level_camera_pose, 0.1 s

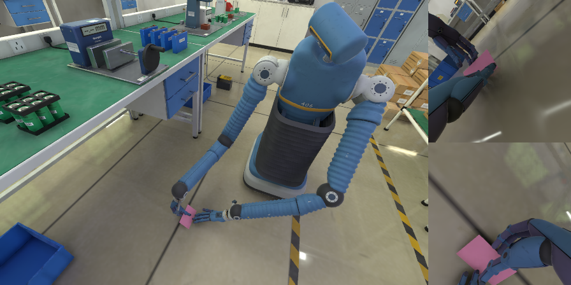R -91 1113 579, 51 85 -11, -81 52 27, 46, tips 15 11 144, 23 72 143, 6 71 142, -10 73 137. L 86 1211 579, -13 99 1, 99 13 -9, 31, tips 62 -120 83, 27 -161 111, 4 -172 118, -18 -162 112. Camera 1181, 5 67 75, 100 -8 0
R477778395551585489419552527046t500500500i500500500m500500500r500500500 L522803395487599501599513491031t500500500i500500500m500500500r500500500

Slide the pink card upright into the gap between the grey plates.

R479778394553584489421554528045t500501500i500499499m500499501 L522803395490599501599510490029t500500501m500504504r500500501
